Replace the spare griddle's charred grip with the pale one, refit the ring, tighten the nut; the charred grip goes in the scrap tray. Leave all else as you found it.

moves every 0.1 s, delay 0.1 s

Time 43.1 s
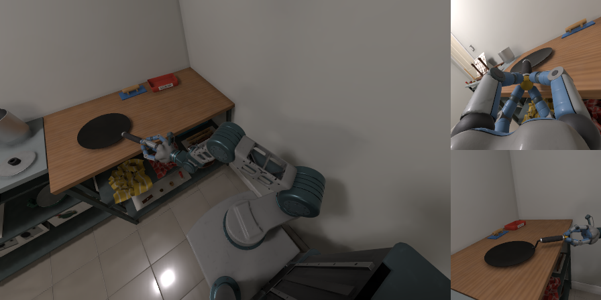C555 R406654368409500541514594530019t500481656i522500656m500519657r483500657e503595324

R501499500550500478500t500515492i475500486m500475485r524500485
R500499499551500477500
R500498499551500477500
R501498499551500477500r524500486
R501498500551500477500
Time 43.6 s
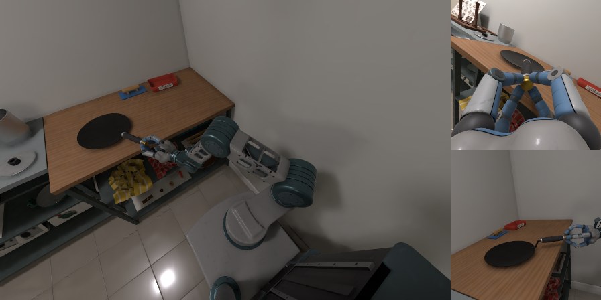C555 R406654368409500541540527588019t500481656i522500656m500519656r483500656e498591326

R501498500551500477500
R501498499551500478500
R501499499551500478500
R501499500551500477500
R501499500551501477500
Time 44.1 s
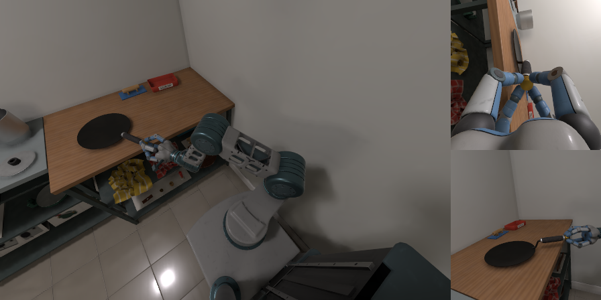C555 R406654368409500541530433567018t500481656i522500656m500519656r483500656e491589326

R501499500552501477500
R501499500552500477500
R501500500551500477500
R501500500551501478500
R501501500551501478500
